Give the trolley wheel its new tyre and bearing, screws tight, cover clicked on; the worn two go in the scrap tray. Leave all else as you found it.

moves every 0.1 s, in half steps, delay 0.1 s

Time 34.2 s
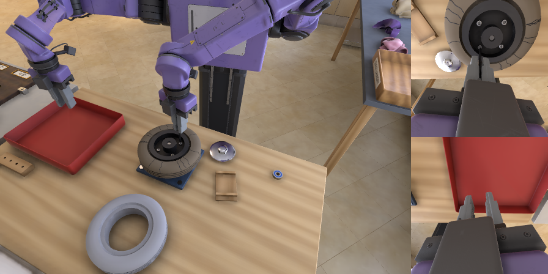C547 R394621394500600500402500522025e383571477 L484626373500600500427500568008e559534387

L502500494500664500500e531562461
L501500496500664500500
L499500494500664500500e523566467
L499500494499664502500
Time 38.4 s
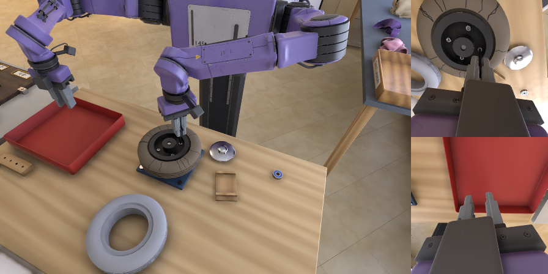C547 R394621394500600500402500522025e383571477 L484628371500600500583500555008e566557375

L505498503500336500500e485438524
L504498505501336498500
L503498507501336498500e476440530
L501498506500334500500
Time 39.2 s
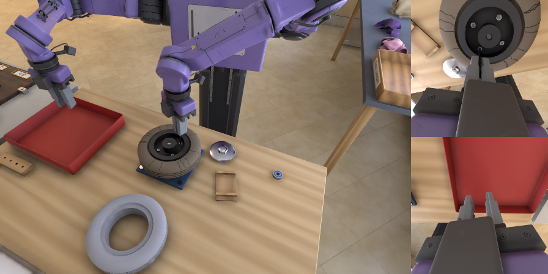C547 R394621394500600500402500522025e383571477 L484628373500600500428500569008e560537384

L494498501500336500500e456452555
L494498501500336500500
L494498498500336500500e454460558
L494496498500344500500
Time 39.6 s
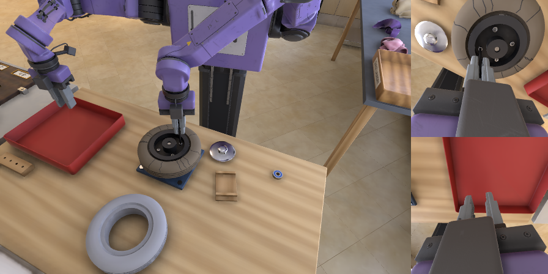C547 R394621394500600500402500522025e383572477 L483628373500600501401500487008e553529393

L497490498498386499500
L498484499497442500500
L503486500499520502500e515498493
L504492501500588500500e536516464
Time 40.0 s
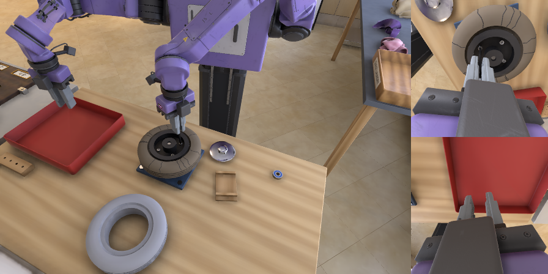C547 R393621394500600500402500522025e383571477 L483626373500600500423500436008e547525400

L507498500500632500500e547530445
L506500499500652500500
L506500499500660500500e548544441
L506498499500662500500
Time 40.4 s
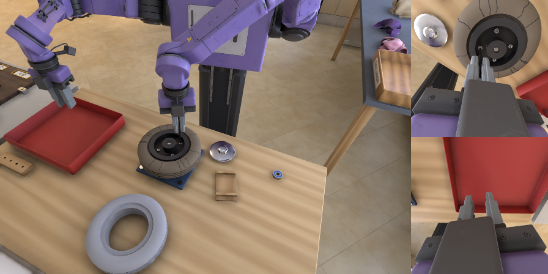C547 R394621394500600500402500522025e383571477 L484626373500600500400500498008e553528394

L505498496500662500500e544556445
L505500493500662500500
L503500492500662500500e538562454
L503500492500664500500e533564457
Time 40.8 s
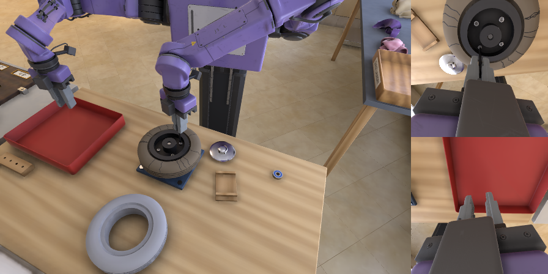C547 R394621394500600500402500522025e383571477 L484626373500600500435500576008e560536385

L502500494500664500500e528566461
L500500493500664500500
L499500494499664502500e518564471
L496500495499664502500
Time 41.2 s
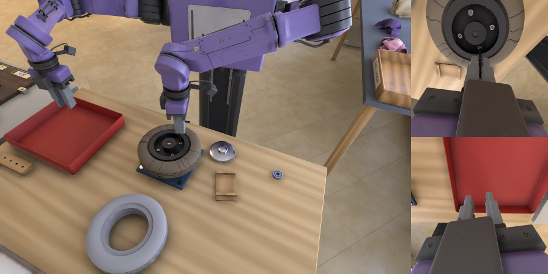C547 R394621394500600500402500522025e383571477 L484626372500600501518499598008e564546379

L496500495499664502500e514564478
L495500497500664500500
L494500498500664500500e504566483
L496500499500664500500
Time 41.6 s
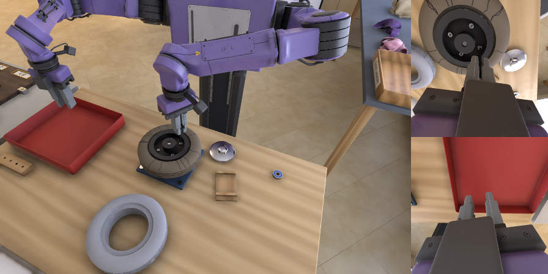C547 R394621394500600500402500522025e383571477 L484626371500600500588500547008e566556376

L494500501500664500500e505564489
L496500502499664502500
L495500504499664502500e502562494
L497500505500664500500
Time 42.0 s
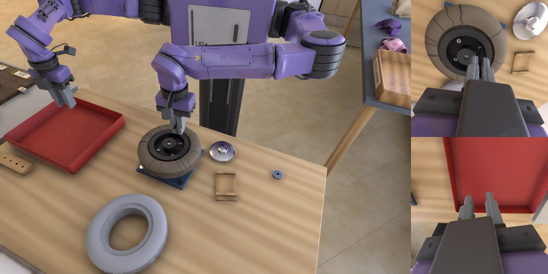C547 R394621394500600500402500522025e383571477 L483626371500600500592500461008e567565374

Re500502500 L498500506500664500500e497560498
L498500506500656500500
L499500504500614500500
L500500503500566500500
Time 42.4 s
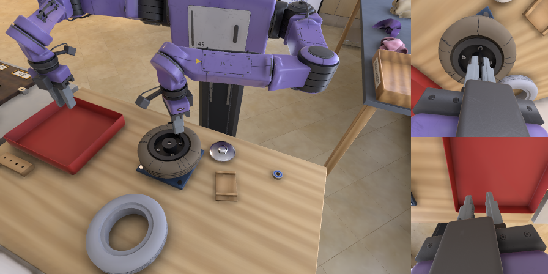C547 R393621394500600500402500522025e383572477 L482626372500600500530500405008e566574373

hold
hold
L500500500
hold
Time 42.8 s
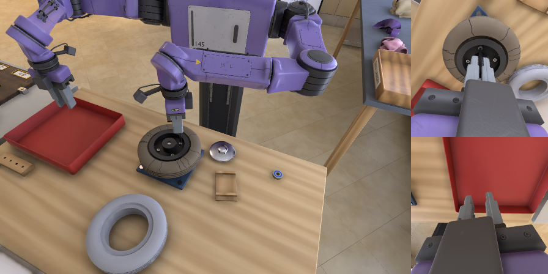C547 R394621394500600500402500522025e383572477 L482626372500600500511500401008e566577373

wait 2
L498502499
L498510499
L498516499
L500514500
hold
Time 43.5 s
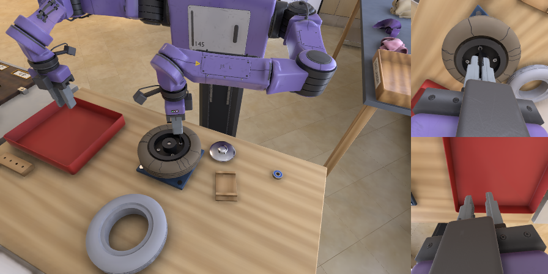C547 R394621394500600500402500522025e383572477 L482627372500600500511500401008e566577373

hold
hold
L501500498500452500500e503490500
L501498496500402500500
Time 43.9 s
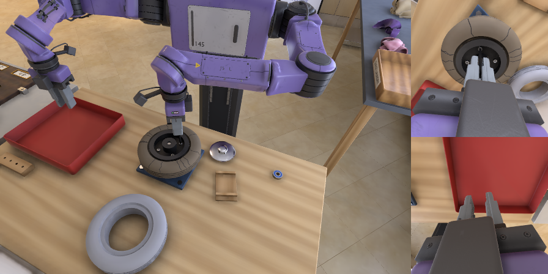C547 R394621394500600500402500522025e383572477 L482628372500600500511500401008e566578373

L503498495500362500500e506458499
L503498495500344500500
L506498495500338500500e502450501
L506498495500336500500e505444503
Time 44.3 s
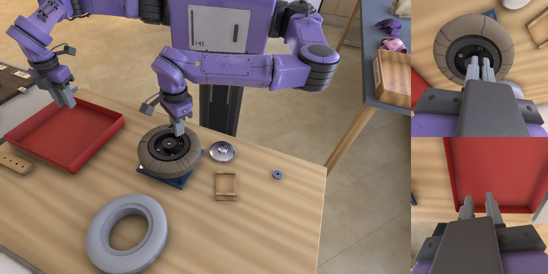C547 R394621394500600500402500522025e383571477 L482628371500600500566500425008e566572373

L507498497500336500500e501444506
L507498497500336500500
L507498500500336500500e497438510
L507498500500336500500
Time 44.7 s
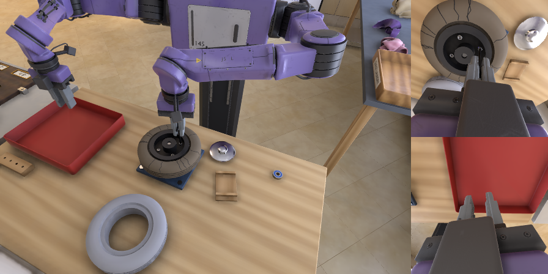C547 R394621394500600500402500522025e383571477 L483628371500600500600500504008e567564374

L508498503500336500500e494438515
L507498505501336498500e490440517
L505498506501336498500e488440521
L504498505501336498500e483438524
